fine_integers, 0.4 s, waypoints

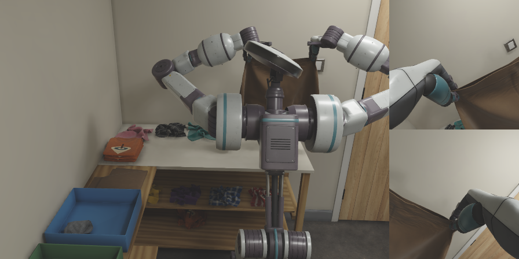R 668 -274 1386, 48 0 -88, 88 2 48, 0, tips 21 49 154, 29 68 155, 5 63 154. L 660 68 1380, 47 0 -88, -88 -2 -47, 0, tips 22 -46 154, 31 -63 155, 4 -58 154. Base. Camera -1295 239 1815, 91 6 -41, 6 -100 0
66758,-27436,138586,19265,19589,4903,0,2140,4928,15431,2902,6824,15543,531,6251,15433,65965,6819,138010,-19664,19343,-4814,0,2175,-4569,15380,3072,-6253,15491,399,-5820,15359,0,0,0

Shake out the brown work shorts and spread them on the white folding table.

66734,-27461,138630,19261,19579,4898,17,2534,8624,13769,2877,4422,14459,674,5121,14807,65936,6847,138056,-19665,19339,-4818,21,2584,-8106,13807,2799,-3872,14423,664,-5053,14905,11,4,1
